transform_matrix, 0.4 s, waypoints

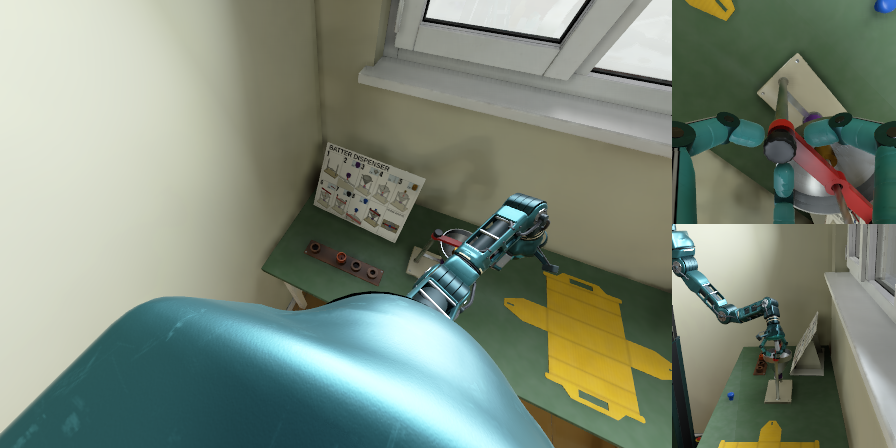R 575 -250 236, 1 -1 -100, -36 93 -1, 38, tips 0 -27 136, 24 14 137, -23 13 136. Base. Camera 86 38 875, 46 26 -85, 50 -87 0
matrix: -0.932 -0.364 0.006 0.575 -0.364 0.932 -0.005 -0.250 -0.004 -0.007 -1.000 0.236; gripper: 0.038; thumb: 0.000 -0.027 0.136; index: 0.024 0.014 0.137; middle: -0.023 0.013 0.136
base: 0.000 0.000 0.000

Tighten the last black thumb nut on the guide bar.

matrix: -0.932 -0.363 0.001 0.577 -0.363 0.932 -0.002 -0.252 0.000 -0.002 -1.000 0.234; gripper: 0.037; index: 0.024 0.013 0.136
